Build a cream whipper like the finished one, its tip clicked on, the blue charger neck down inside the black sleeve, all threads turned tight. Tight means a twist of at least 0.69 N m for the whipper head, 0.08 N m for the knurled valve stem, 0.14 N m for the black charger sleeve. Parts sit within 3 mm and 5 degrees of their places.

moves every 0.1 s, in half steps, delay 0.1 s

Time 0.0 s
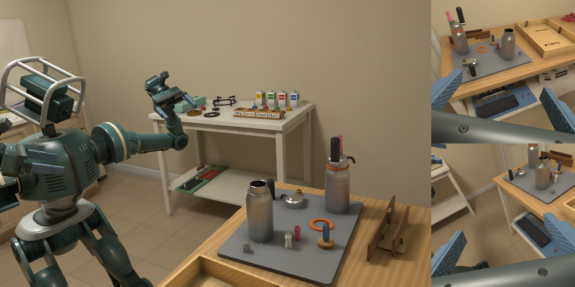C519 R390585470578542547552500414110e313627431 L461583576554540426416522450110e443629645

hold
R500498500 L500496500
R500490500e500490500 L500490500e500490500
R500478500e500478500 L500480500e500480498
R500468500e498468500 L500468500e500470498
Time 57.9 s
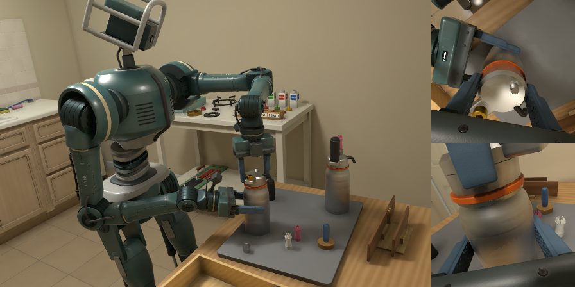C519 R522637492598518504504498400075e394636497 L518618493501600500599499516061e533558566

R500498502500488500500e499498458 L500500500500480500500
R500498502500484500500e501496444 L500500498500474500500
R500498502500480500500 L500500498500470500500
R500498504498480500500 L498500500500472500500
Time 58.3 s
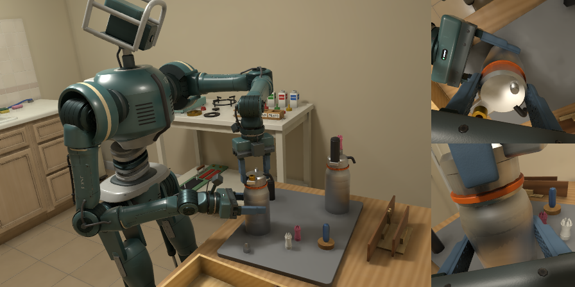C519 R522637492597518515516499401074e394636487 L518618493502600500595498530061e533558566

R500498502498486500500 L498500500500474502500
R500498500498494500500 L500500500500482502500
hold
R500498498498504500500
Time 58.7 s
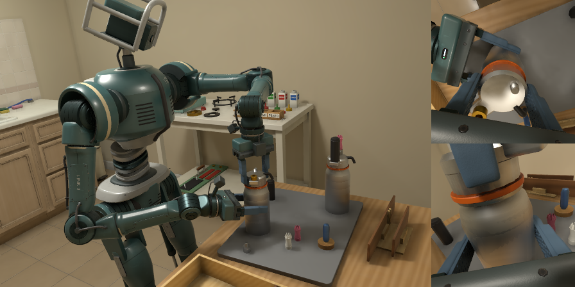C519 R522637493595518527527499404074e395632470 L518618493501600500591499542061e533558566

hold
L500500500500496500500
L500500500500506500500
L500500500500516500500
L498500502500524500500
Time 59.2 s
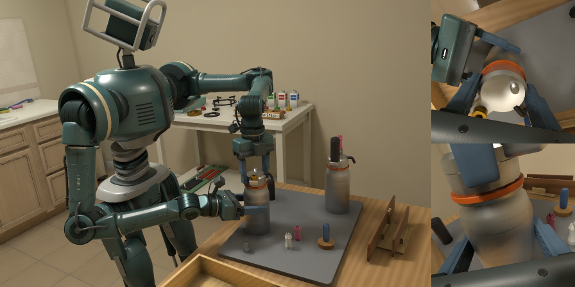C519 R522637492595518525526498403074e395632472 L518618492501600499591499540061e533558567

L498500502500528498500
L498500500502524498500
hold
L500500500500508500500
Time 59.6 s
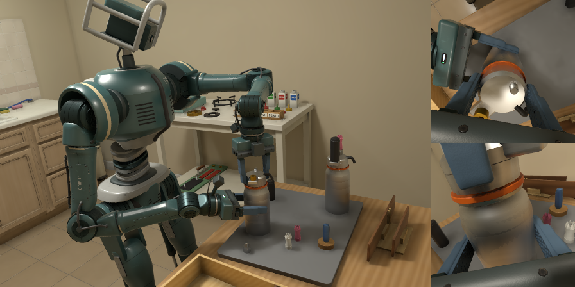C519 R522637492596518522522499403074e395634476 L518618493501600500596499529062e533558566

R500498506498492500500
hold
hold
L498500500500506500516
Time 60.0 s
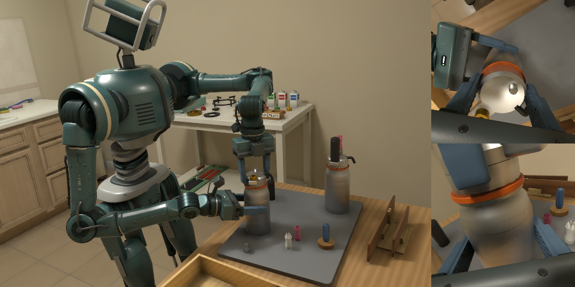C519 R522637492596518523523499403074e395633475 L518618493501600500596499528061e533558566

hold
hold
hold
L500498500
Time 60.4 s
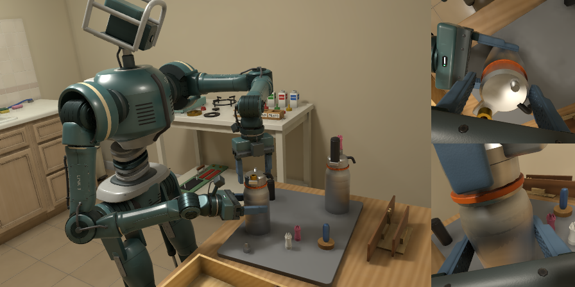C519 R522637493595518525526499403074e395632472 L518618493501600500596499526077e533558566

L500482500
L500464498500498500500
L496444490500482500500
L490434478500460500500
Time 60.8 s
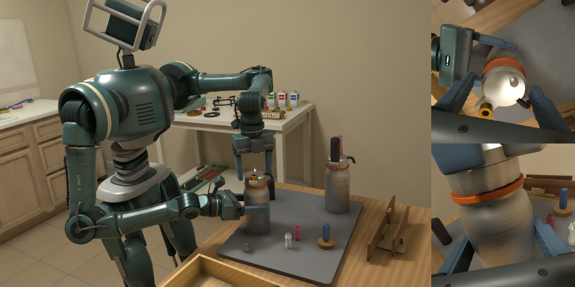C519 R522637493595518525526499403074e395632472 L518614492501600500596499526077e533556566

R500496498 L483442460500436502500
R500492500 L477464446500418502500
R500488508 L475482436502408502500
R500488516500498498500 L473496434502406502500
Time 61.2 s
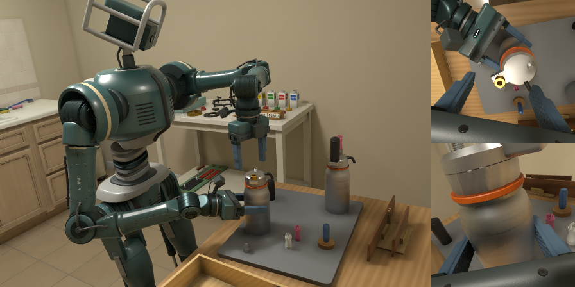C519 R522637493595519525526498403074e395632472 L515602484501600500575499566077e529550558

R502492524 L475510436500408502500
R502496528500496500500 L477524440500408500500
R503500530500496500500 L481542452502406500500
R502500524 L485556462500406502500
